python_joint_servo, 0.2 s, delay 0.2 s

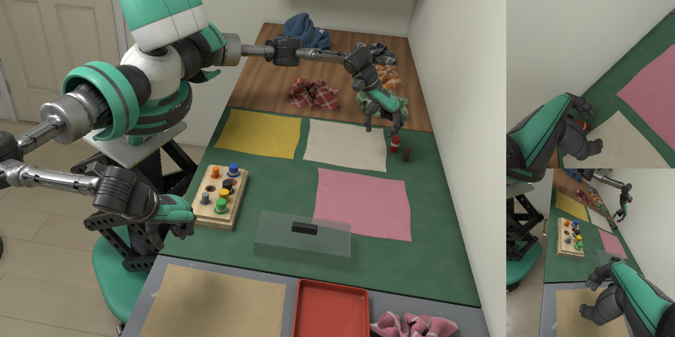R joints -23 94 49 93 129 -88 -66, 447 -398 977, 0 1 -100, 24 97 1, 33, tips 15 23 125, 23 71 126, 6 71 125, -10 40 66, -21 39 59. L joints 91 51 -62 86 56 -81 42, 663 301 947, -1 0 -100, -98 -22 1, 46, tips 15 -17 124, 24 -77 125, 6 -77 125, -10 -41 66, -22 -39 59. Torso joints 168. Base. Camera 889 -875 1643, -38 70 -60, 86 51 5
right.servo_j([-0.407, 1.642, 0.851, 1.628, 2.250, -1.536, -1.161])
right.gripper.move(0.033)
right.move_thumb(0.015, 0.023, 0.125)
right.move_index(0.023, 0.071, 0.126)
right.move_middle(0.006, 0.071, 0.125)
right.move_ring(-0.010, 0.040, 0.066)
right.move_little(-0.021, 0.039, 0.059)
left.servo_j([1.584, 0.891, -1.085, 1.500, 0.970, -1.407, 0.742])
left.gripper.move(0.046)
left.move_thumb(0.015, -0.017, 0.124)
left.move_index(0.024, -0.077, 0.125)
left.move_middle(0.006, -0.077, 0.125)
left.move_ring(-0.010, -0.041, 0.066)
left.move_little(-0.022, -0.039, 0.059)
torso.move(0.168)
base.move(0.000, 0.000, 0.000)

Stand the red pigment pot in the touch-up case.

right.servo_j([-0.411, 1.643, 0.848, 1.626, 2.250, -1.532, -1.164])
right.move_ring(-0.010, 0.041, 0.066)
right.move_little(-0.021, 0.040, 0.059)
left.servo_j([1.592, 0.855, -1.068, 1.249, 0.949, -1.327, 0.622])
left.gripper.move(0.045)
left.move_thumb(0.015, -0.016, 0.124)
left.move_little(-0.021, -0.039, 0.059)
torso.move(0.169)
